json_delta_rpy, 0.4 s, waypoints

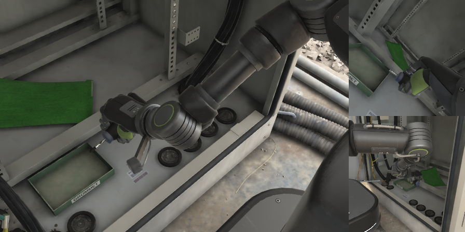R 532 -44 186, 34 0 -94, 94 7 34, 27, tips 16 24 113, 26 66 113, 6 69 114, -12 48 55, -26 46 51. Camera 88 234 807, 46 -48 -74, -69 -72 4

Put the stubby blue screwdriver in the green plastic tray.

{"arm": {"position": {"x": 7.7, "y": 81.4, "z": -10.9}, "grip": 0.15, "thumb": {"thumb_x": 4.3, "thumb_y": 23.2, "thumb_z": -7.1}, "index": {"index_x": -1.3, "index_y": -9.0, "index_z": -2.0}, "middle": {"middle_x": -0.2, "middle_y": -5.9, "middle_z": -1.7}, "ring": {"ring_x": 0.0, "ring_y": -0.7, "ring_z": 0.4}, "little": {"little_x": 0.2, "little_y": 0.1, "little_z": 0.1}}}
